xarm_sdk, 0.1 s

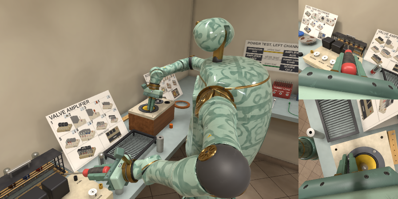R 400 -254 168, 9 29 -95, 95 -32 -1, 8. L 418 394 229, 95 -1 -30, -1 -100 1, 29. Base. Camera 99 880 735, 24 -89 -40, -96 -26 0
right.set_servo_cartesian([399.7, -253.6, 167.8, -179.6, -17.6, 71.1])
right.set_gripper_position(60)
left.set_servo_cartesian([417.8, 393.6, 229.5, 177.4, -72.7, 1.9])
left.set_gripper_position(222)
base.move(0.0, 0.0, 0.0)

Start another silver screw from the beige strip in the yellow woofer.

right.set_servo_cartesian([399.6, -253.3, 164.3, -179.6, -17.6, 71.1])
right.set_gripper_position(39)
left.set_servo_cartesian([417.8, 393.6, 229.7, 177.5, -72.8, 1.9])
left.set_gripper_position(4)
